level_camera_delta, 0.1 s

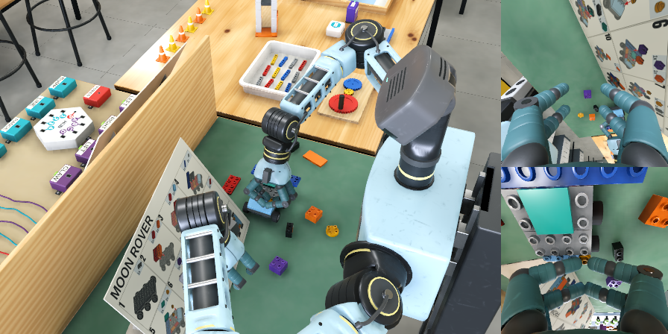R 14 1015 877, -15 94 -30, 90 0 -43, 5, tips 19 -10 110, 19 11 109, -19 6 108, -19 -6 108. L -61 879 606, 17 97 20, -75 -1 67, 43, tips 19 30 131, 19 -29 131, -19 -30 131, -19 30 131. Base. Camera 1973, -2 71 71, 100 3 0

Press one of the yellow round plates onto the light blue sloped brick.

R500501500500500500495t500504498i500493496m500497498r500503498 L500500500500500500501t500500500i500500500m500501500r500500500 B500500500
